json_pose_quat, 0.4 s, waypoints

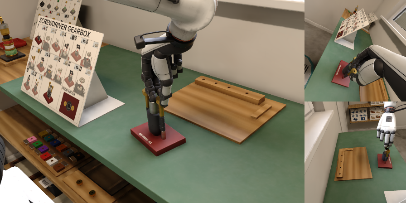R 507 -77 152, -1 2 -100, 33 94 1, 16, tips 21 48 177, 34 85 178, 9 86 179, -14 57 90, -30 56 81. Base. Camera -20 -633 566, 58 65 -49, 71 -70 -8
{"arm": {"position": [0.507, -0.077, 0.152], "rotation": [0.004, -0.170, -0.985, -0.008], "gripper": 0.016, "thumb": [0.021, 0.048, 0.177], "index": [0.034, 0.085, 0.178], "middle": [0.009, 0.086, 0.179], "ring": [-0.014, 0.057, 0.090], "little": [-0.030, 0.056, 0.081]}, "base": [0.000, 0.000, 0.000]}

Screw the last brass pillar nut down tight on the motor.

{"arm": {"position": [0.506, -0.076, 0.152], "rotation": [0.001, -0.434, -0.901, -0.006], "gripper": 0.001, "thumb": [0.022, 0.060, 0.173], "index": [0.033, 0.080, 0.177], "middle": [0.009, 0.079, 0.175], "ring": [-0.014, 0.058, 0.084], "little": [-0.030, 0.058, 0.076]}}
